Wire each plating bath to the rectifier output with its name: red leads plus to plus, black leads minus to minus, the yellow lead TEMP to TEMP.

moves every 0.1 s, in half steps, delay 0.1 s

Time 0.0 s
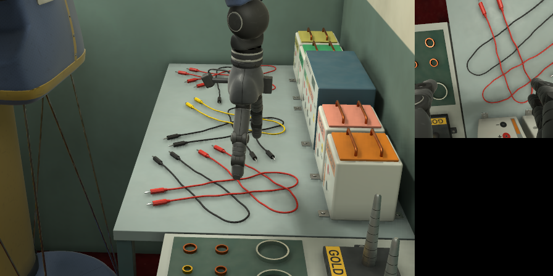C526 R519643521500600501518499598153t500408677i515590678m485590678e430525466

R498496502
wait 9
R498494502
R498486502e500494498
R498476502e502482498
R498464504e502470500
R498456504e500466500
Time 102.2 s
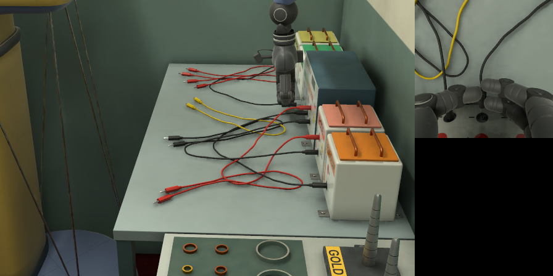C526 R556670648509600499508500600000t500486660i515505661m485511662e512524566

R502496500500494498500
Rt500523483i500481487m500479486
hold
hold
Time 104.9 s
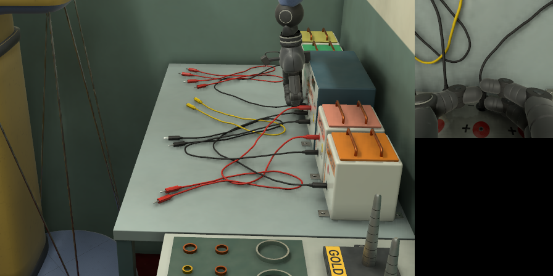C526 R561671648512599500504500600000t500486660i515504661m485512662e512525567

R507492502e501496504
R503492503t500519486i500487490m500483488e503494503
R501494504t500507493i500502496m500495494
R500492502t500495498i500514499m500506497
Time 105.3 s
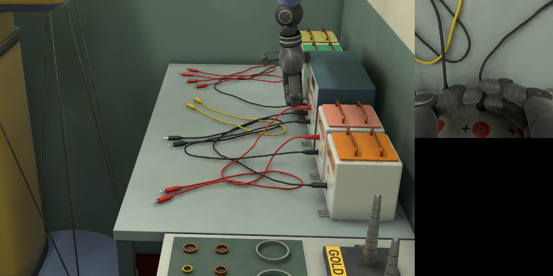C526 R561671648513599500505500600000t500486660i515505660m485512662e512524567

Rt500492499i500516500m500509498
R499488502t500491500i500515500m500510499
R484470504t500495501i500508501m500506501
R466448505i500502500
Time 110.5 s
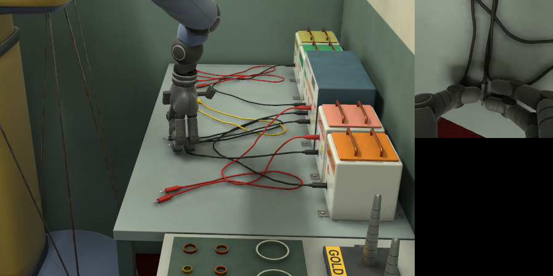C526 R481679597490599508533511406008t500485658i515518657m485512660e460535505

Ri500499501
Rt500504498i500498501m500496498
R496500501
R490490494496500499500t500505498i500498501m500495498
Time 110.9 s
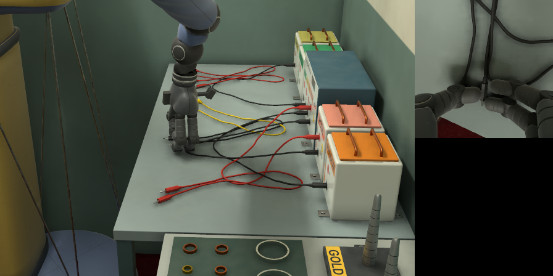C526 R481679597490599508533511406007t500485658i515517657m485512660e460535504

R482478488493500498500t500506497i500498501m500494497e495482495
R472480480489498497500t500506497i500498500m500493497e492486492
R467490477486498495500t500507496i500497499e482508488
R470506479489498497500m500492496e477528489
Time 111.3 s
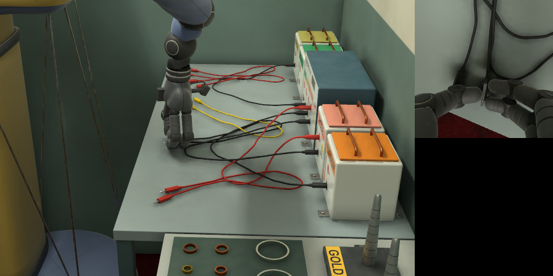C526 R476676592493600501534503406006t500486658i515515658m485512661e458534503

R478516485491498498500t500507496i500497499e483528492
R488512493t500504497i500499500m500495497
R496504499t500497499i500503501m500502498
Rt500493500i500505502m500507499
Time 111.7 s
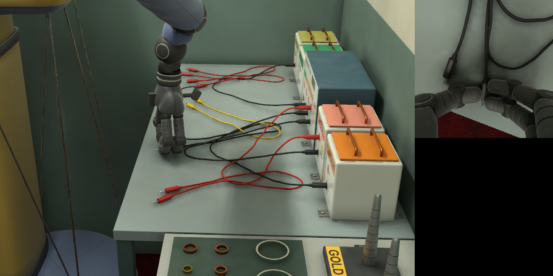C526 R474679590493600497535500406006t500486658i515515658m485512660e456538503

Rt500492501i500506502m500508500
hold
Rt500498501i500502501
hold
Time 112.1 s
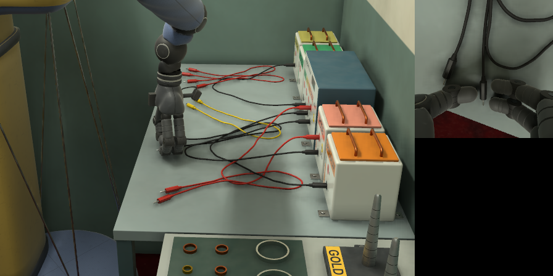C526 R474679590493600497535500406020t500478659i515520660m485520660e456538503

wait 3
R505496505
R513498509500502500500
R515502511
R513504509500502500500
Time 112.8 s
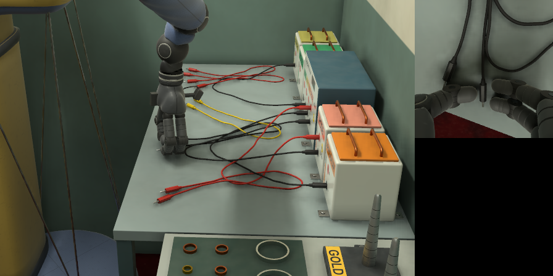C526 R475679591493600497534500406020t500478659i515520660m485520660e458538503

R508502506
hold
hold
Rt500506500i500496501m500495500
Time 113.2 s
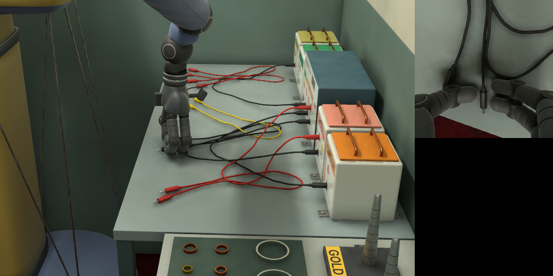C526 R477679592493600497534500406019t500479659i515519659m485520660e459538504

hold
Ri500496501m500495500
Rt500504500i500496501m500495500
Ri500496501m500495500
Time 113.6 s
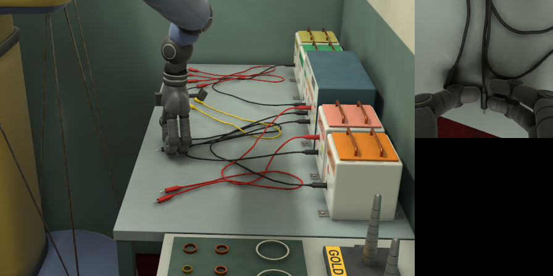C526 R477680592493600497534500406009t500484659i515515659m485516660e459538504

Rt500498500i500496501m500500499
Ri500496501m500501500
Ri500496501
Ri500496501
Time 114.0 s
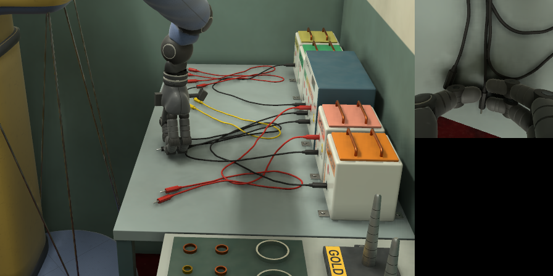C526 R477679592493600497534500406007t500483659i515511659m485515660e459538504

Ri500496501
Ri500496501
Rt500505498i500498499m500497498
Rt500513493i500492495m500489495
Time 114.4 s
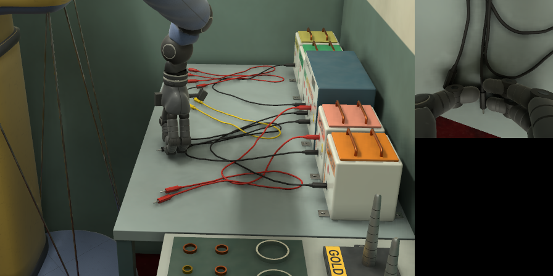C526 R477679592494600497534500406006t500482659i515507660m485515660e459538504

Rt500521487i500486490m500483490
Rt500521486i500484490m500482490
R499500502t500519488m500484491
Rt500519487
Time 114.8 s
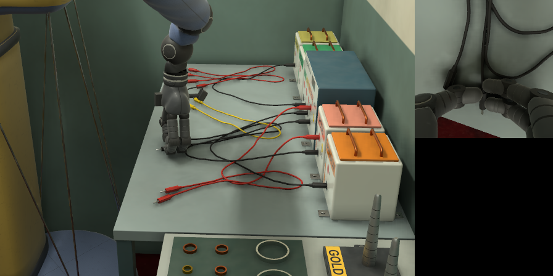C526 R477680592493600497534500406001t500486657i515507659m485512659e459538505

Rt500520487i500483490m500483491
Rm500483490
R499480502500502500500
R499444502498504500500
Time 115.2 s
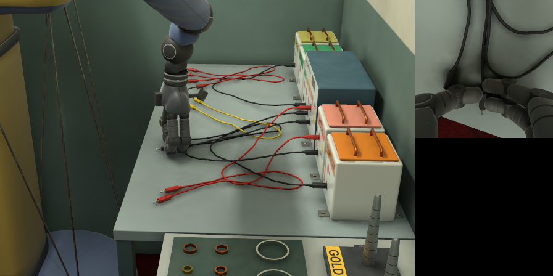C526 R477679592493600497534500406001t500486658i515507659m485512659e459538505

R508412515498514499500m500483491e498456492
R520398538500530498500t500517489i500485491m500485492e516448504
R534410561500548500500t500518488i500484491m500484492
R544440577499564502500t500521486i500482489m500483490
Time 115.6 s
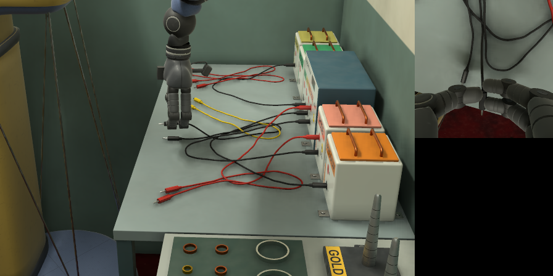C526 R481659599494600499513500401000t500486658i515507660m485512660e463528506

R550466584498576500500t500522485i500481488m500482489
R550480584500580500500m500481489e560500549
R545486581500582498500
R545488579500584498500
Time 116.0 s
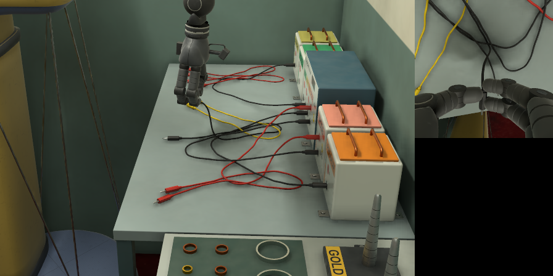C526 R492655616494600502456499410000t500487659i515507660m485512660e478528518

R545490579501584498500
R545492579501582498500e542512545
R545494579500582498500e546514552
R545496581500582498500e548514558
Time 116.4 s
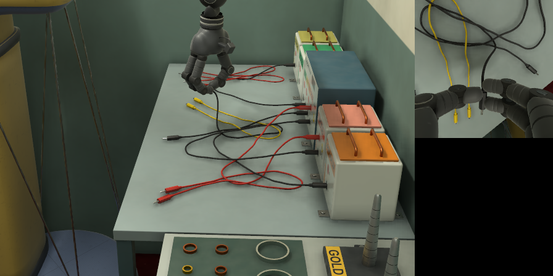C526 R503653633497600505412499453000t500487659i515507660m485512660e489531530

R545498581500582498500
R545496579500584498500
R545498579500584498500
R545500579500582498500e544504569
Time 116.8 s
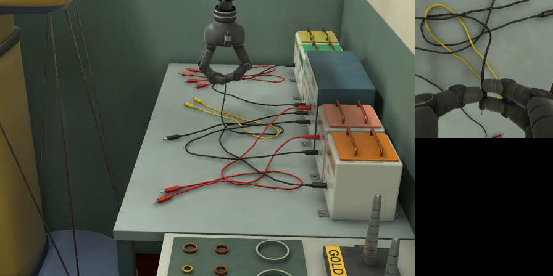C526 R512653648500600506400499505000t500487659i515507660m485512660e497533541

R547500579499582496500e551478580
R547498579499582496500e545490579
R545500579500582498500e539504581
R549500578501584498500e539486587
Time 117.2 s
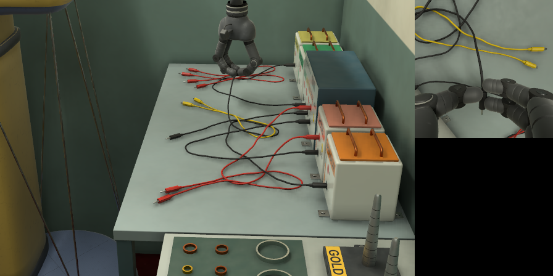C526 R523654667504600504426500567000t500487659i515507660m485512660e510533563

R551504578501582498500e535494590
R553504579500580498500e534492594
R557512585500576498500e533494605
R570516589500566498500e528508609
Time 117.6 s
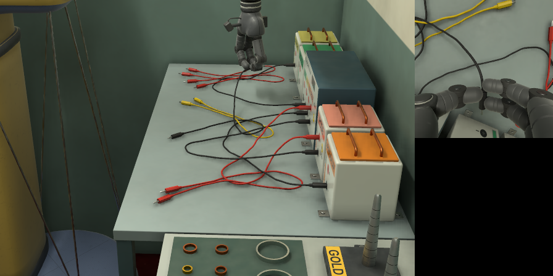C526 R536656684506600500477501597000t500487659i515507660m485511660e518530585

R578530581501550498500e518532596
R581552560501530498500e509548576
R574558533501514498500e504546555
R557552512e500536533
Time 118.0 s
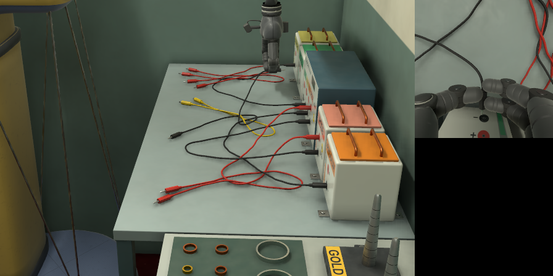C526 R553666697505600499503501600000t500487659i515507660m485511660e520537603

R533536500
R512514497
Rt500521485i500482488m500482489
Rt500518488i500484491m500485491
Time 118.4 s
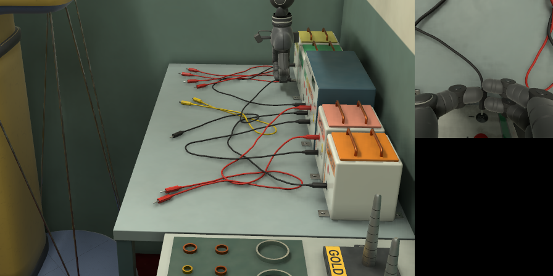C526 R557670697506600499503500600000t500487659i515507660m485511660e520540605

Rt500517489i500486491m500486492
R500500502
R503502503500498500500i500486491
R505502505
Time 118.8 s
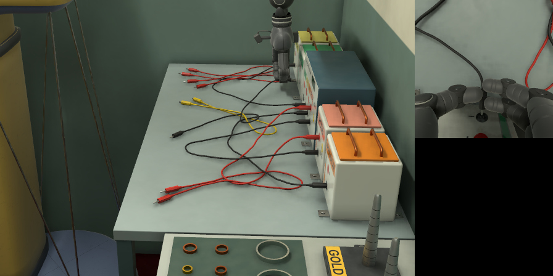C526 R558671697506600500502500600000t500486659i515507660m485511660e520540604

R507502502500498500500
R509502502
R509504502
R509502502
